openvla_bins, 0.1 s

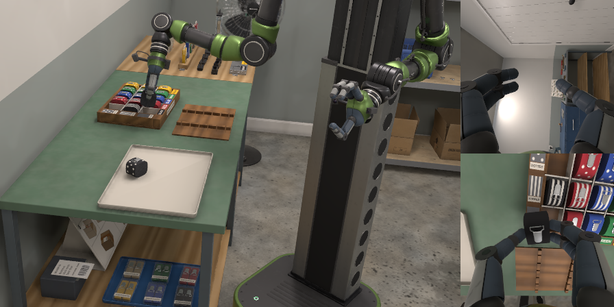R -282 -213 2022, -26 84 47, -6 -50 87, 33, tips 0 -25 145, 12 25 146, -12 26 146. L 246 -100 1365, -67 13 -73, -10 96 25, 55, tips 0 37 135, 12 -35 135, -12 -36 136. Base. Camera 845, 7 -89 -44

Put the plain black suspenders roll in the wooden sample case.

127 128 134 125 138 123 38 128 128 128 128 128 128 128 128 128 128 128 128 128 128 128 112 128 128 128 128 128 128 128 128 128 128 128 128
